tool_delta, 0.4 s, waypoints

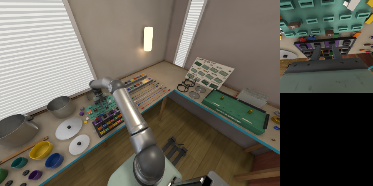R -324 690 552, 29 90 -34, 77 -1 64, 38. Base. Camera 773, 0 68 73, 100 0 0

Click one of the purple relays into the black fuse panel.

R595468451500552500500
